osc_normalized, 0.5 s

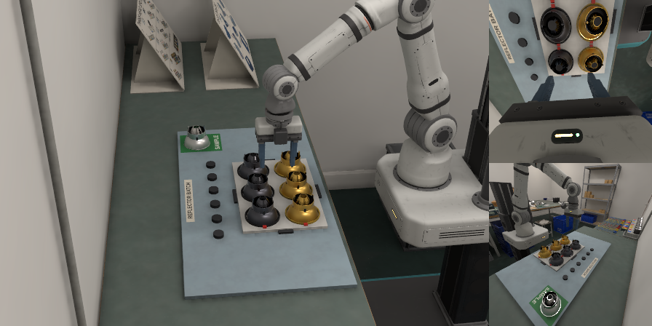R 505 120 187, 1 0 -100, -100 1 -1, 66. Base. Camera 772 1612 1166, -10 -83 -54, -99 12 0

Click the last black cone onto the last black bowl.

[-0.050, -0.010, 0.063, 0.000, 0.000, 0.000, -0.21, 0.000, 0.000, 0.000]
